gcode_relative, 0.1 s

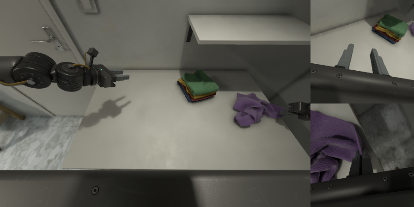R 435 -707 44, 38 -4 -93, -29 -95 -8, 3. L 538 148 227, 62 -63 -47, -71 -70 0, 39. Base. Head 0 54. Camera 124 -1 574, 58 0 -81, 0 -100 0

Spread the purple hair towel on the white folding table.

T1 G91 G1 X-3.3 Y4.0 Z16.5 A0.3 B-1.5 C1.6 S2.6
